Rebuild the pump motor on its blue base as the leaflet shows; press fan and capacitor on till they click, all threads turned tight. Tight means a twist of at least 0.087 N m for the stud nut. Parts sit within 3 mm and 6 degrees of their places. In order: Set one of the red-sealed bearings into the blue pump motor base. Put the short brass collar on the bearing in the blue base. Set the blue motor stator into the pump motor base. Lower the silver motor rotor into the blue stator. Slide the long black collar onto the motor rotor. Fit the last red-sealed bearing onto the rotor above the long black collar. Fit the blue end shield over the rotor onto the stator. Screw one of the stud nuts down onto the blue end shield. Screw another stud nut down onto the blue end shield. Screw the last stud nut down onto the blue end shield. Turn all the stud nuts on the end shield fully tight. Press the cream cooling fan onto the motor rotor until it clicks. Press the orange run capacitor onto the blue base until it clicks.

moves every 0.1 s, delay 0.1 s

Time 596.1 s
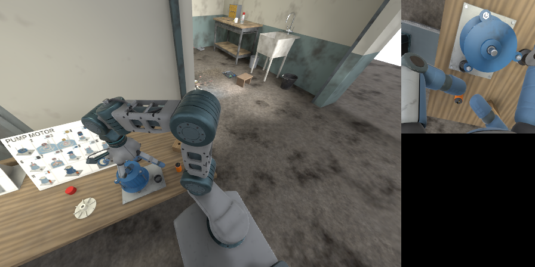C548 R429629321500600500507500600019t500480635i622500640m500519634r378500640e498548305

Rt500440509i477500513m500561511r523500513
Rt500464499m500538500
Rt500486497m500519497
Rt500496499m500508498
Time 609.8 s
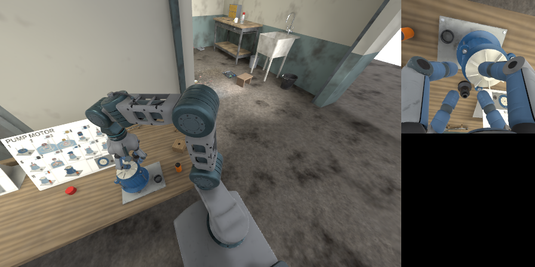C548 R427629329491600501401491512051t500465658i535500658m500535657r465500657e498549311

R553521521505472508500
R553523518506472508500
R552525515507473508500
R551527513507473508500e548502495
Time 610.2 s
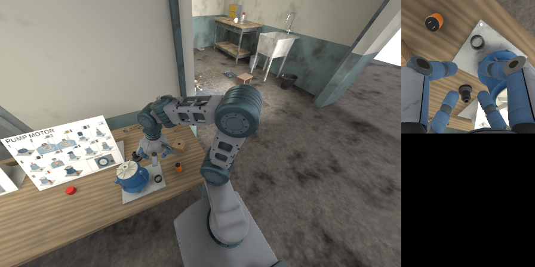C548 R448638337478598502406480471052t500465658i536500658m500535657r464500657e522549311

R549528511508474507500e543500497
R541525509507479506500e531499499
R529520506506484505500e520498500
R515511503503491502500
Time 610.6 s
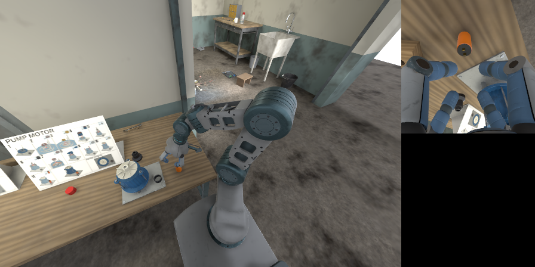C548 R466649342467594503424475440052t500465658i536500658m500535657r464500657e539549310

R506504501
hold
hold
hold
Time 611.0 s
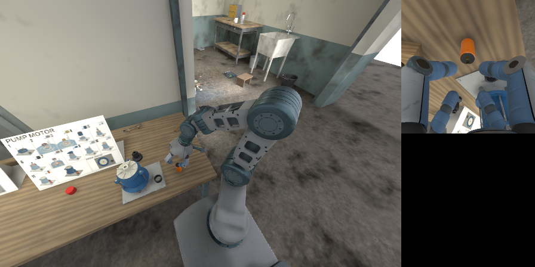C548 R469651342466594503428476435052t500465658i536500658m500535657r464500657e542549310

R500513501
R499526501
R499530501e482500517
R500525501e486502516
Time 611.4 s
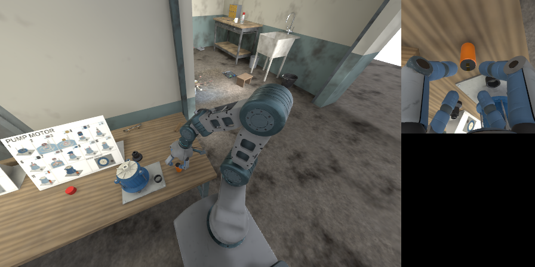C548 R469658342466594503427476436052t500465658i536500658m500535657r464500657e538548312

R502521500e487504512
R500520500e487504510
R499519500e488505509
R501515500e491506507
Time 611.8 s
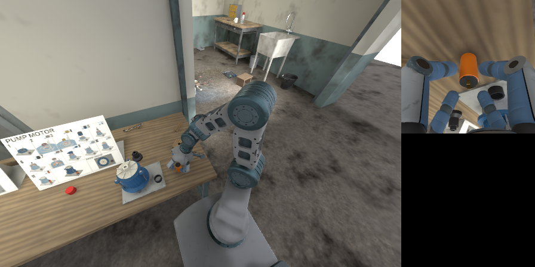C548 R469667342466594503427476436052t500465658i536500658m500535657r464500657e532550318

R501509500
hold
hold
hold
R500500500t500505500i495500500m500495500r505500500
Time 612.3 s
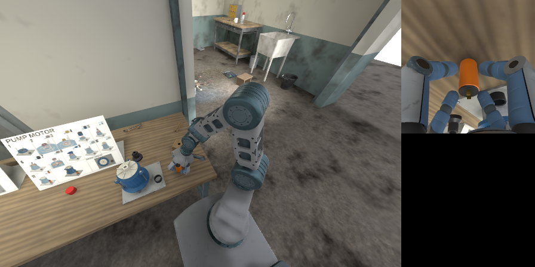C548 R469670343466594503427476436052t500465658i536500658m500535657r464500657e529552320

hold
Rt500505500i495500500m500495500r505500500
Rt500505500i495500500m500495500r505500500
Rt500505500i495500500m500495500r505500500
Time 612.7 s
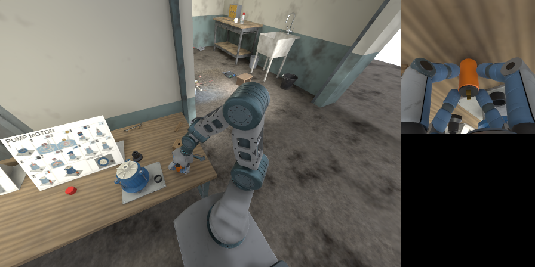C548 R469670343466594503427476436042t500470658i531500658m500531657r469500657e529552320

Rt500505500i495500500m500495500r505500500
Rt500505500i495500500m500495500r505500500
Rt500505500i495500500m500495500r505500500
Rt500501500i495500500m500499500r505500500
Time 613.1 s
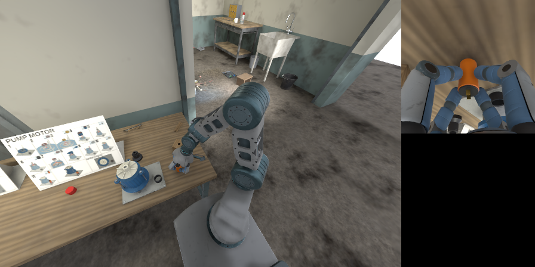C548 R469670343466594503427476436031t500476658i525500658m500526658r475500658e529552320

Rt500505498i492500497m500492497r507500497
Rt500514493i479500489m500478489r521500489
Rt500523487i467500479m500466479r533500479
Rt500524486i465500477m500464477r534500477
Rm500465478r533500478
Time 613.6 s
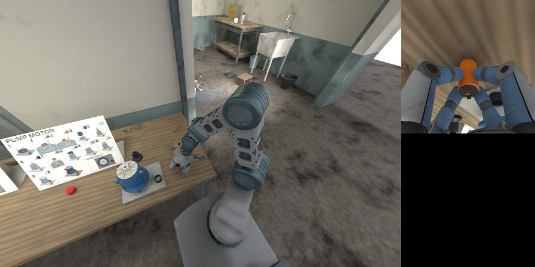C548 R469670342466594503427476436027t500478657i523500657m500523657r478500657e529552320

Rm500466478r533500479
hold
hold
R500490500
R500480500
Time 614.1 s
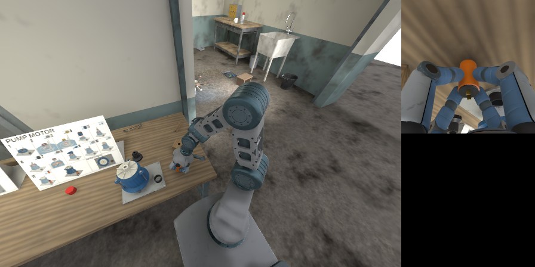C548 R469670342466594503427476436026t500478657i523500657m500523657r478500657e529552320

R500475500e522496488
R500475500e521498486
R500476500
R500478500
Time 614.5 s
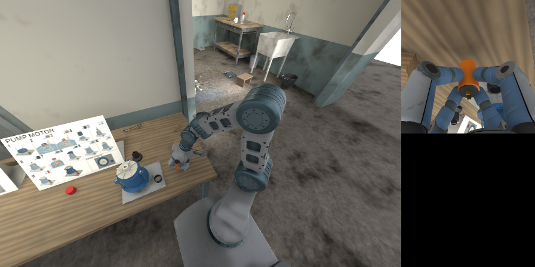C548 R469660343466594503427476436026t500478657i523500657m500523657r478500657e537550315

R500487500
hold
R500500500
hold
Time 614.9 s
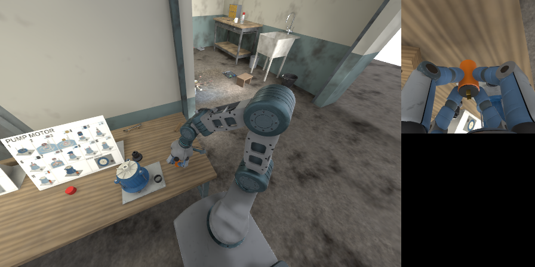C548 R469655342466594503427476436026t500478657i523500657m500523657r478500657e540549313

hold
hold
R490499495500497500500
R478499489500495499500
R466499482500492498500
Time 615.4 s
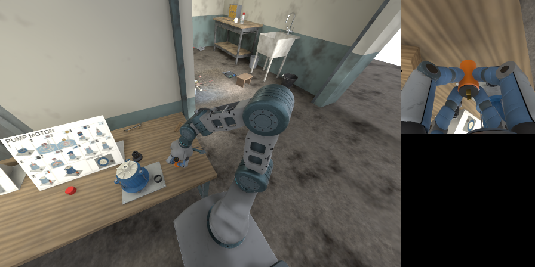C548 R467655342466594503428476435026t500478657i523500657m500523657r478500657e539549313

R460500479500490498500
R458502477500489498500
R461506477499490498500
R468507480499491499500
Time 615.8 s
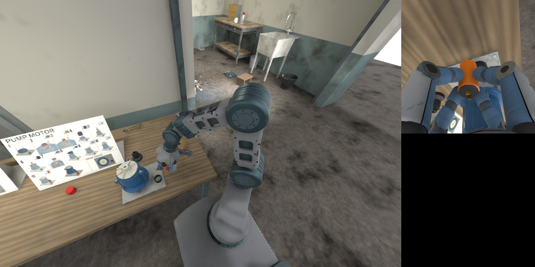C548 R452655333469595498437478426026t500478657i523500657m500523657r478500657e527551317

R478507486499494500500
R489504493500497500500
hold
R500500499
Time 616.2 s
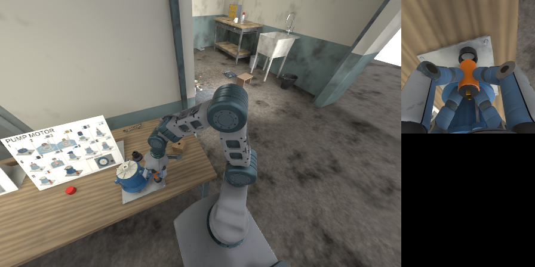C548 R442658327471595494444478420026t500478657i523500657m500523657r478500657e517552318

hold
hold
R500507501
R500514501499499500500t500522488i465500477
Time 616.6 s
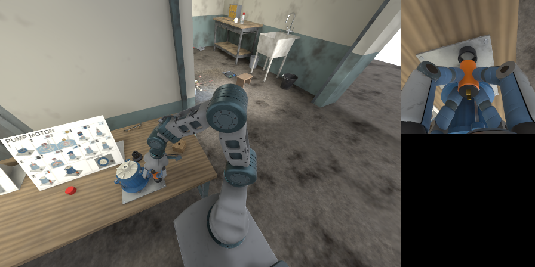C548 R442658327471595495444478420026t500478657i523500657m500523657r478500657e517552318

R500515501
R500512500500500500500
R501509499
R500509500
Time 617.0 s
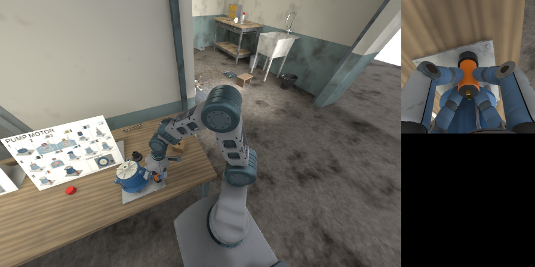C548 R442664327471595494444478420026t500478657i523500657m500523657r478500657e514554320

R500510500
R500509500e497507500
R501506500e499505500
R501501500
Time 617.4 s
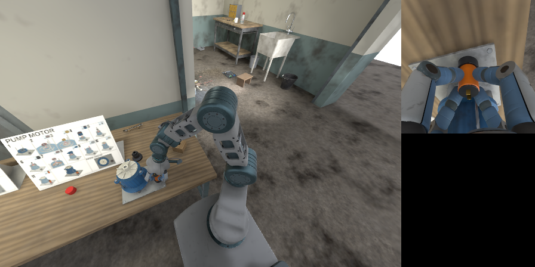C548 R442668327471596494444478420026t500478657i523500657m500523657r478500657e512555320

hold
hold
R501503500
R500505500
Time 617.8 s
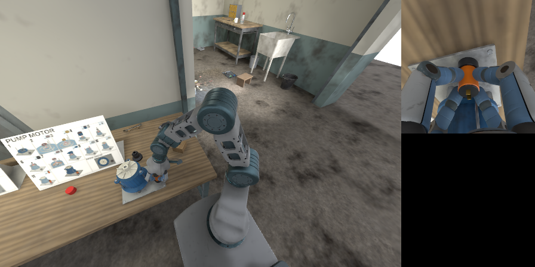C548 R442668327471595494444478420026t500478657i523500657m500523657r478500657e512556320

R501507500
R501509500
R501511500
R501513500
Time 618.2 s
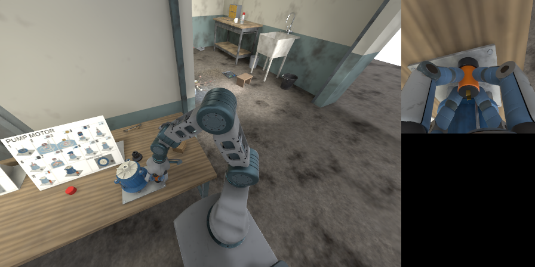C548 R441668327470595494444478420026t500478656i522500657m500523657r478500657e511556320

R501515500
R501516500
hold
Rt500522488i466500479
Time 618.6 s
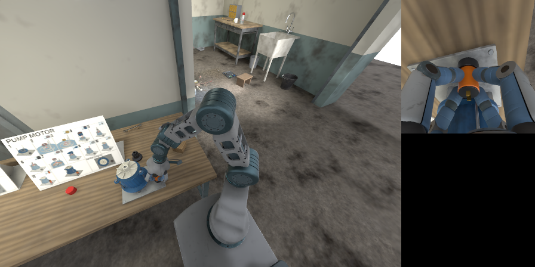C548 R441669327469595494445477420026t500479656i522500656m500523656r478500656e510556321

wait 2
R501511500
R501506500
R501503500
R501500500
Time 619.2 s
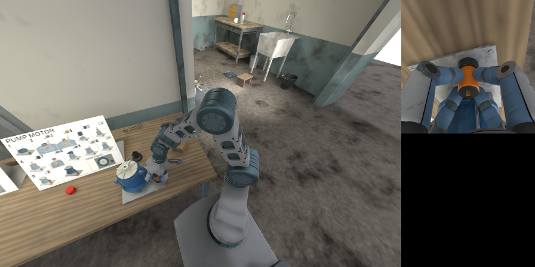C548 R442668327470595494444478420026t500478656i522500657m500523656r478500656e511556320

R501499500
R501498500
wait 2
R501499500t500512495i482500491m500482491r518500491
R501500500t500500499i499500500m500501500r499500500
Rt500498500i502500500m500502500r498500500
